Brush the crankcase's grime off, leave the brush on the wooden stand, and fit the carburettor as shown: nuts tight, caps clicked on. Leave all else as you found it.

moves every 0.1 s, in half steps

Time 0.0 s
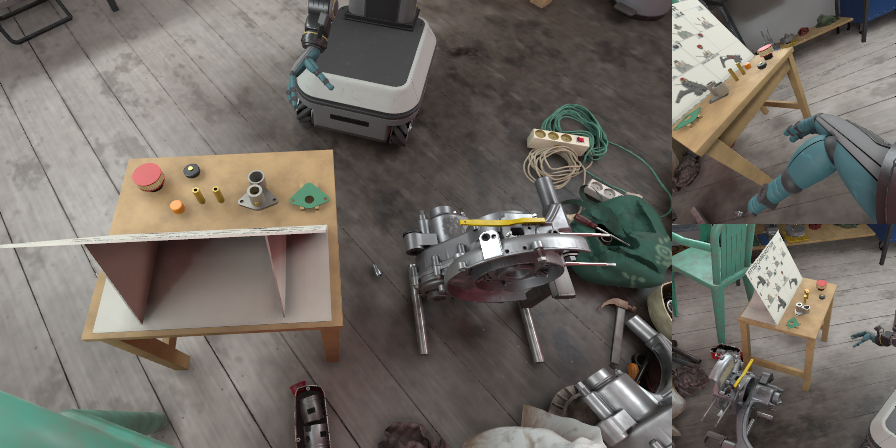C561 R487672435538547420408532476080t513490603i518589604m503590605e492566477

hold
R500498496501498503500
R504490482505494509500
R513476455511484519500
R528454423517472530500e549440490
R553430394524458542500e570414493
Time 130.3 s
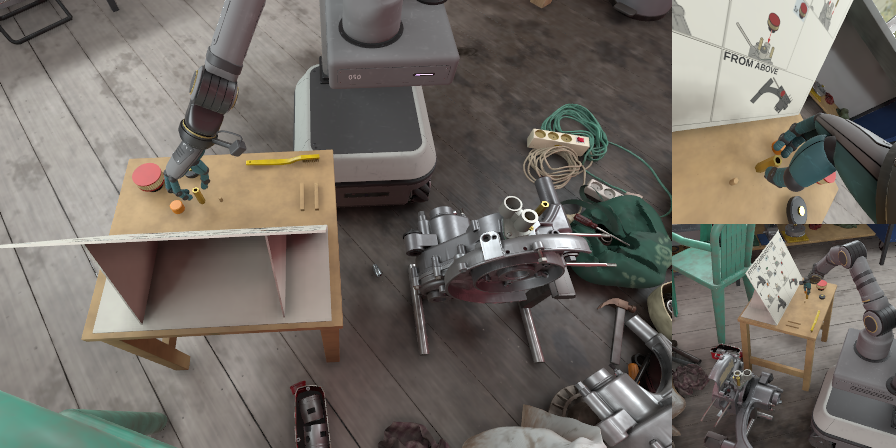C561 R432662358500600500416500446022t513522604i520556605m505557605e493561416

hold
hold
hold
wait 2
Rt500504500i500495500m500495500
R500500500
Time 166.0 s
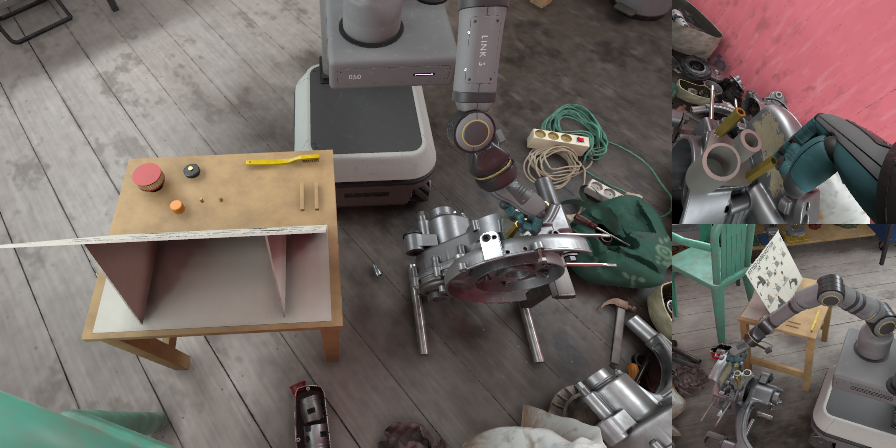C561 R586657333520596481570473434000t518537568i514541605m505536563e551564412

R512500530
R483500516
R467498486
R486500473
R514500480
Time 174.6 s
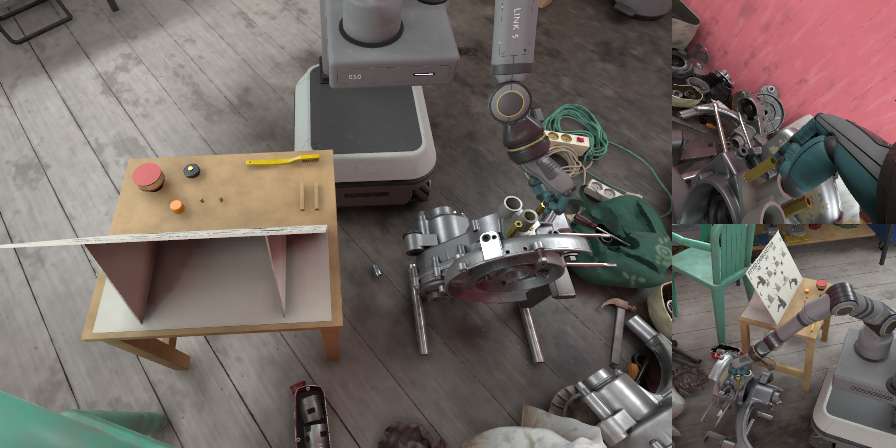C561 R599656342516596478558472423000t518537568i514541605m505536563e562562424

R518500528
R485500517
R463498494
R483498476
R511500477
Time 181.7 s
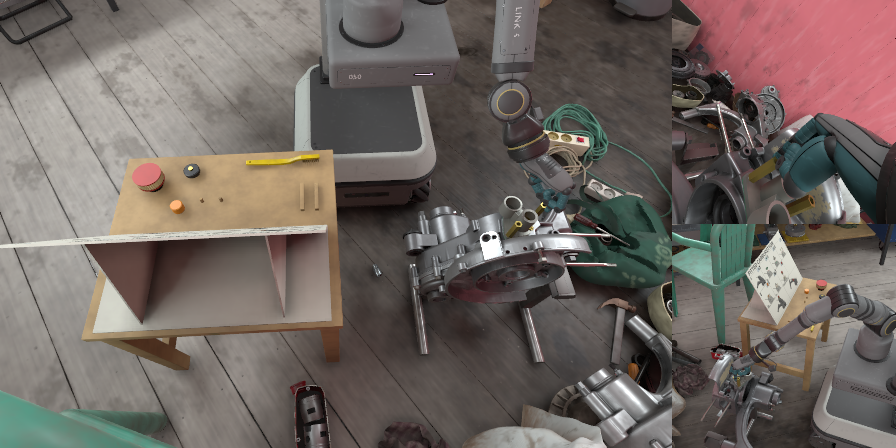C561 R599656343516596478558472423000t518537568i514543605m505536563e563562425

R527500504e510506507
R518500528
R486498520
R463498494
R483500476
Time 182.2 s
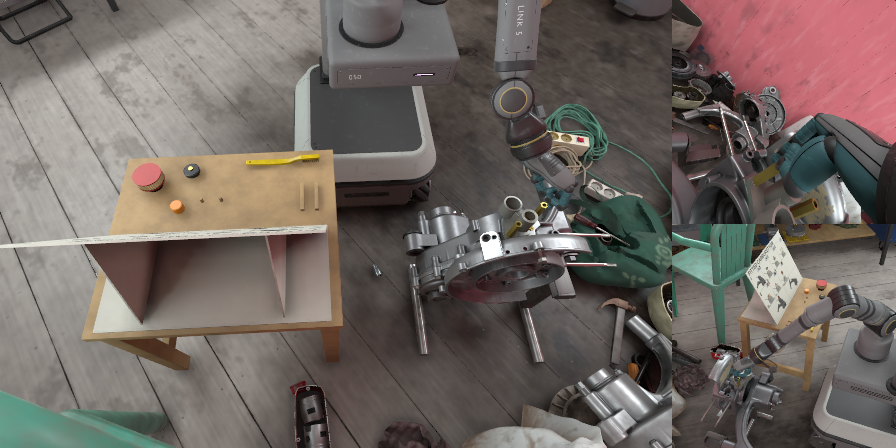C561 R601656345517596478558472423000t518537568i514541605m505536563e563562426

R509500476
R527498504
R518498528
R487498518
R463498494
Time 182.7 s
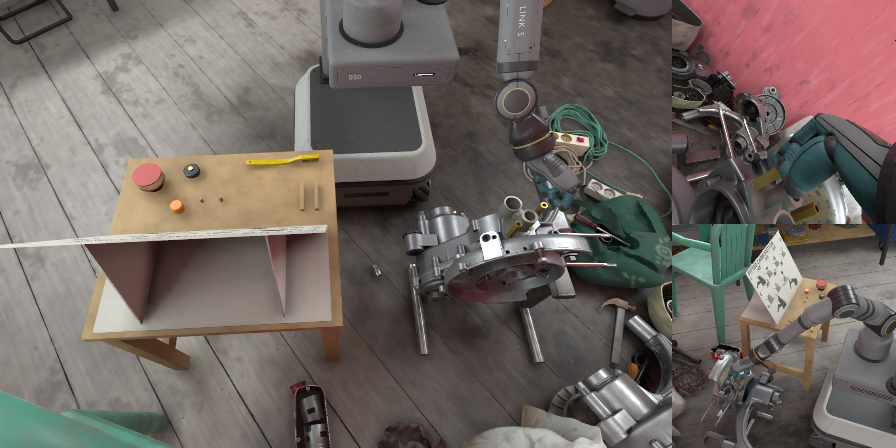C561 R601656345516596478558472423000t518537568i514540605m505536563e563562427

R483500476e494506484
R509500476e503512488
R527500504e514506509
R518500528e514496522
R485498517e501492512
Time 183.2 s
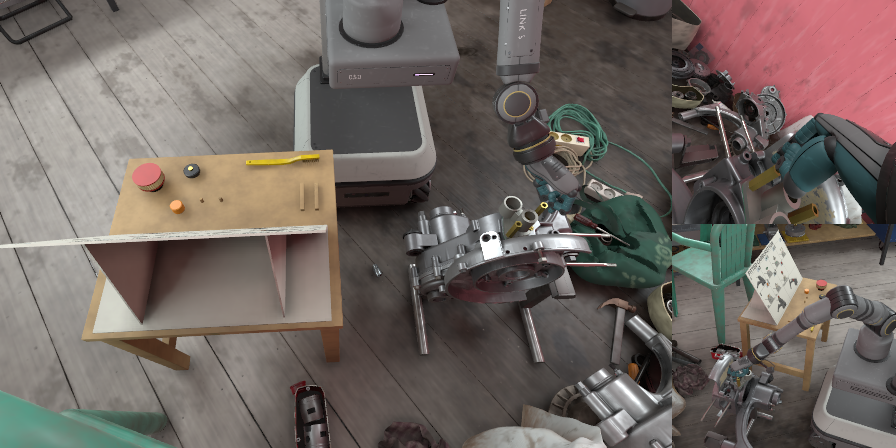C561 R602656343516596478558472423000t518537568i514540605m505536563e564563426

R463498494
R481500475
R511500477
R527500504
R518500528
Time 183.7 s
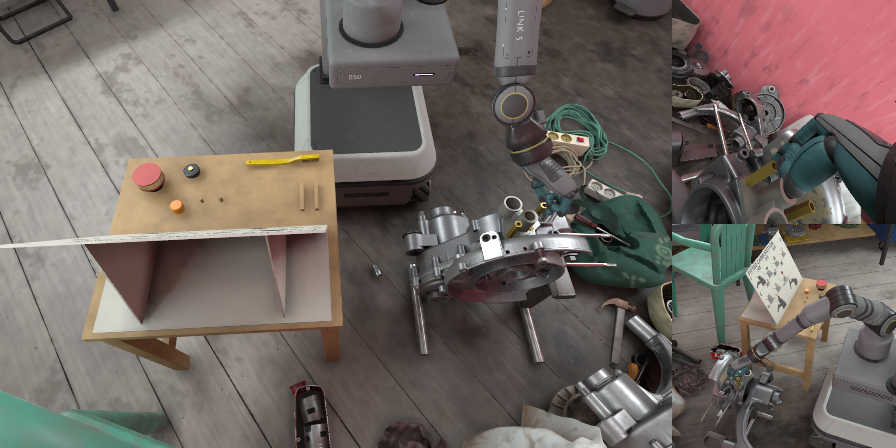C561 R600656342516596478558472423000t518537568i514540605m505536563e563563425

R484498519
R463498494
R483498476
R511500477
R527498504
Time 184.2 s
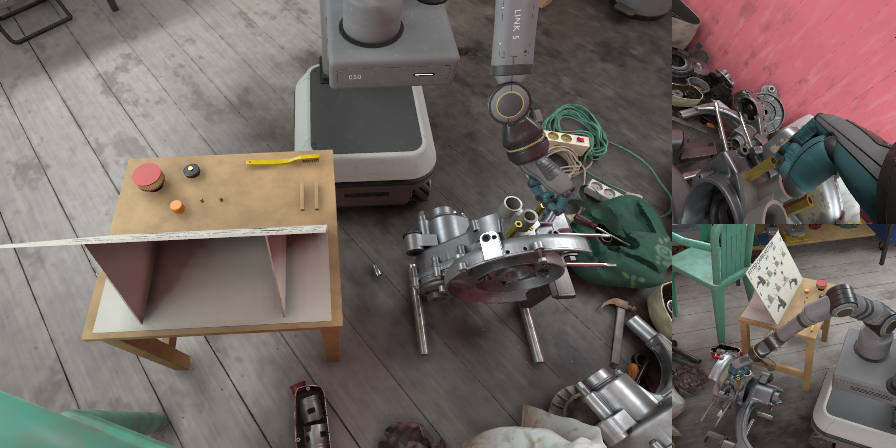C561 R600656342517596478558472423000t518537568i514541605m505536563e563563425

R516500527e516498523
R485498517e505494513
R463498494e492496494
R483500476e493506483
R511500472e499512484
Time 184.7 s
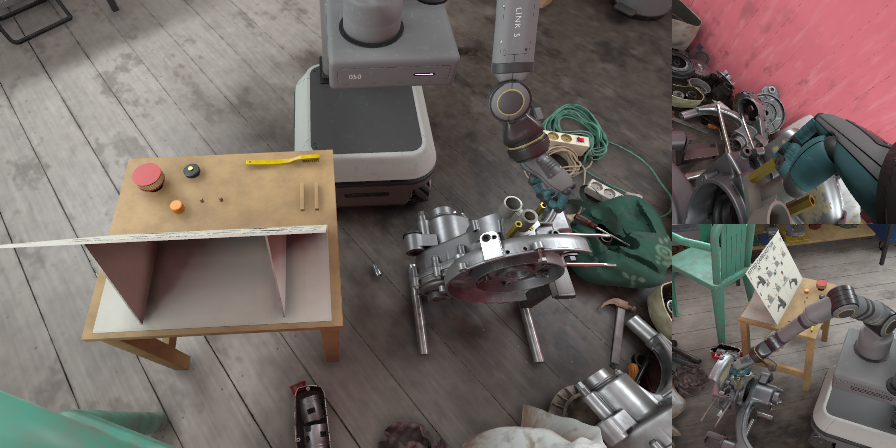C561 R599656343517596478558472423000t518537568i514543605m505536563e563562426

R526500482e504514491
Re504508495
hold
R503498499
hold
hold
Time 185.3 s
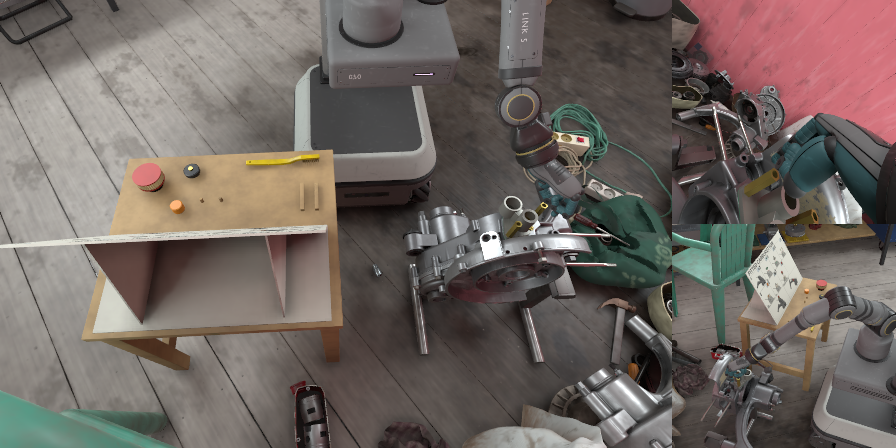C561 R602657341516596478558472423000t518537568i514540605m505536563e564564424

R499498521
R494498537
R475498524
R460500496
R480500477
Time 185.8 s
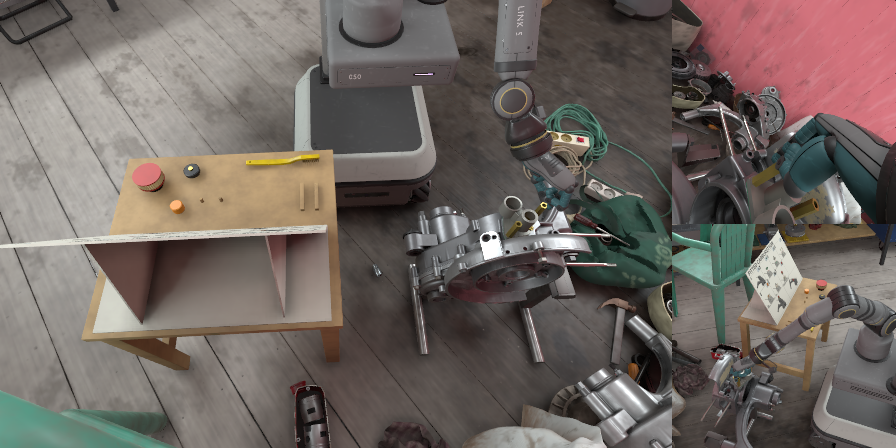C561 R600656345517596478558472423000t518537568i514542605m505536563e564562426

R511500477
R527500504
R518500528e515498525
R485498517e504492515
R463498494e492496494
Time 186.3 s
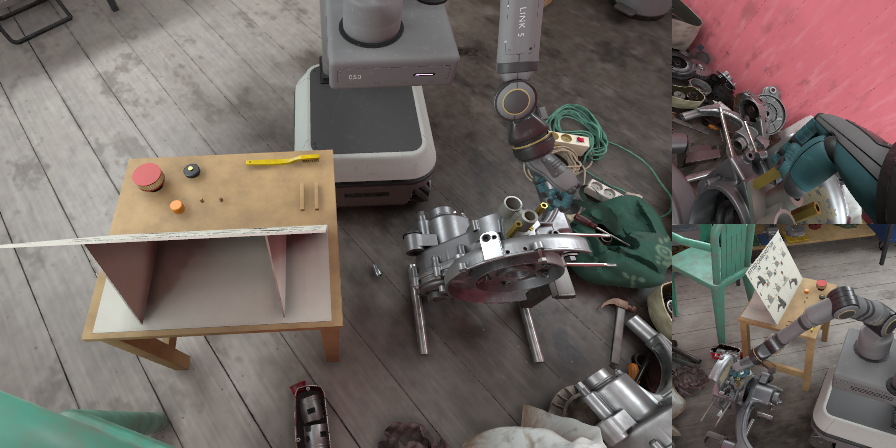C561 R601657345516596478558472423000t518537568i514540605m505536563e564563427

R481498475e493504483
R509500476e500512487
R527500504e510506507
R518500528e512496521
R487498518e501490512
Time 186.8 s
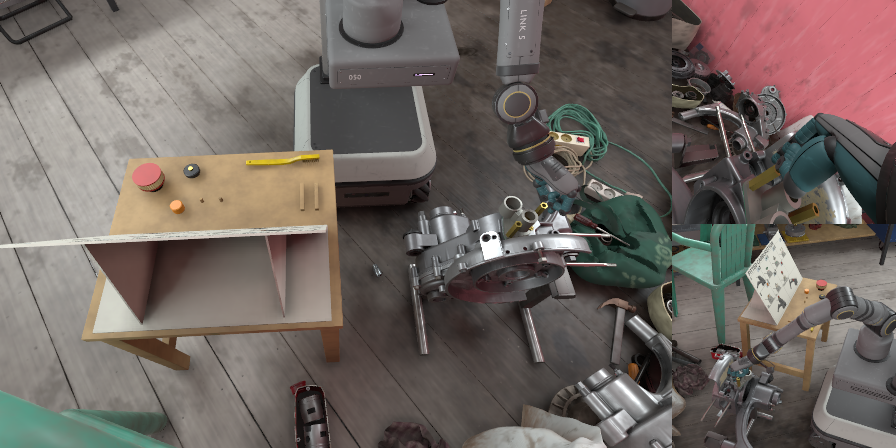C561 R602657344516596478558472423000t518537568i514540605m505536563e564563426

R463498494e488494492
R483500476e491504482
R511500477e500512487
R526498506e508504506
R518498528e512496521
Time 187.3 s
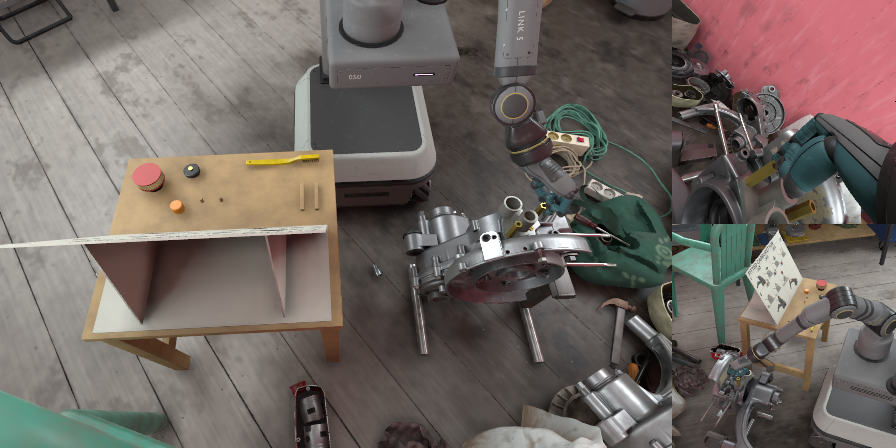C561 R601657342516596478558472423000t518537568i514540605m505536563e564564425

R485498517e499490511
R464500492e489496490
R481500475e491506482
R511500477e500512487
R526500506e510506507
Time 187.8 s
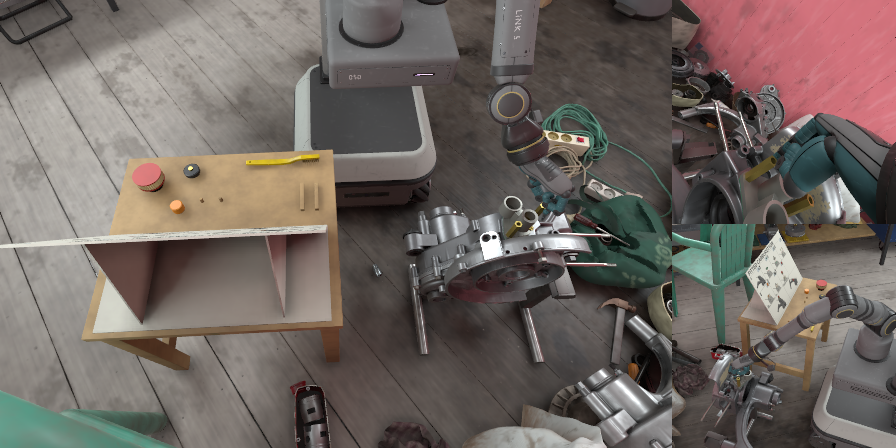C561 R599657342516596478558472423000t518537568i514541605m505536563e564563425

R518498528e512494521
R485498517e501490512
R464498492
R483500476
R511500477
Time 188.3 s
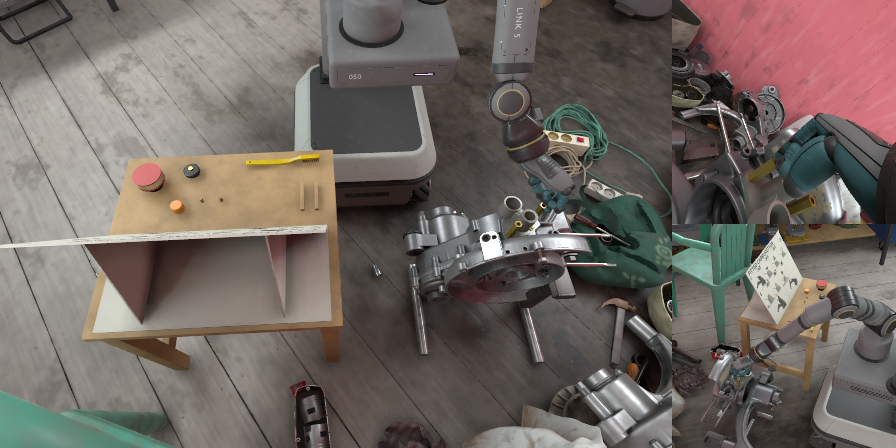C561 R599657343516596478558472423000t518537568i514543605m505536563e564563426

R526500506
R518498528
R484500519
R463498494
R481500475
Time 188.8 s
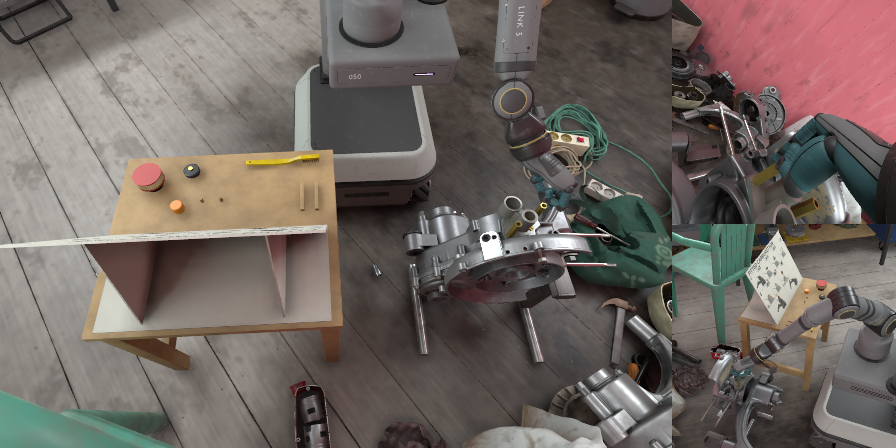C561 R600657345517596478558472423000t518537568i514542605m505536563e564562427

R511500477
R527500504e514508509
R519500529
R487498518
R463498494
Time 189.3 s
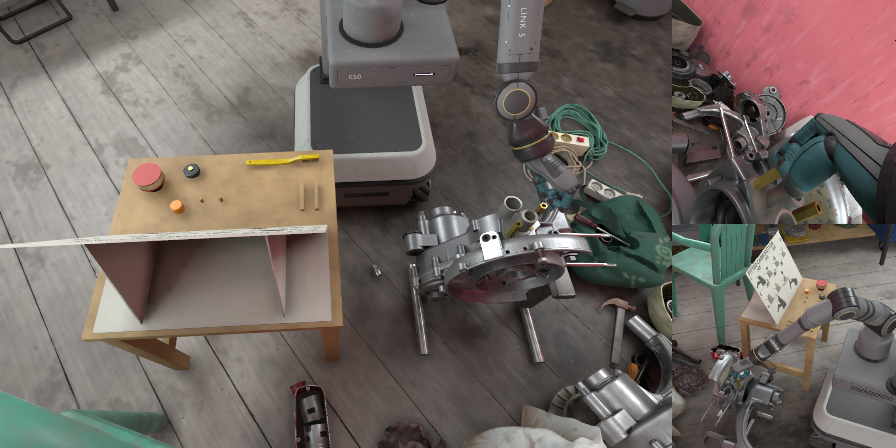C561 R601657345516596478558472423000t518537568i514540605m505536563e565563427

R483498476
R509500476
R527500504
R516500527
R486498520
